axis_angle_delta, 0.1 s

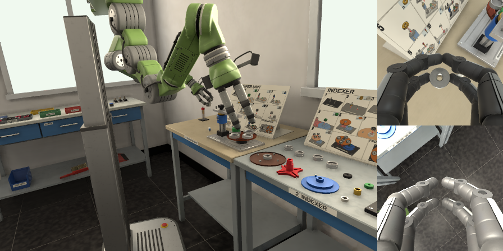R 316 -696 299, 29 -22 -93, -36 -93 10, 4, tips 18 -10 147, 18 10 147, -18 10 147, -18 -10 147. L 535 266 177, 54 -45 -71, -64 -76 0, 0, tips 19 9 142, 18 -4 140, -18 -21 146, -18 21 146. Base. Camera 63 -1243 455, 20 94 -26, 97 -23 -8

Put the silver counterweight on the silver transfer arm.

right position: 0.0 0.0 0.0; rotation: 0.42 -0.89 0.20 0.1; gripper: 0.4; thumb: 0.0 0.0 0.0; index: 0.0 0.0 -0.1; middle: 0.0 0.0 -0.1; ring: 0.0 0.0 0.0
left position: 0.3 -5.4 2.4; rotation: -0.05 -0.02 -1.00 8.0; thumb: 0.0 -0.2 -0.1; index: 0.0 0.3 -0.1; middle: 0.0 2.2 -0.8; ring: 0.0 -2.1 -0.8
base: 0.0 0.0 0.0
